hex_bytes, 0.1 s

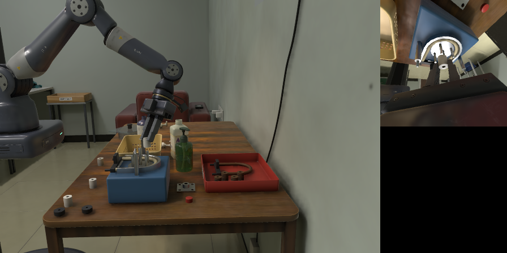R -139 243 912, -35 86 -37, 72 0 -69, 22. Base. Camera 414, 0 23 97, 100 2 0

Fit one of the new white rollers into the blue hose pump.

80D801823800800800FFF800800800
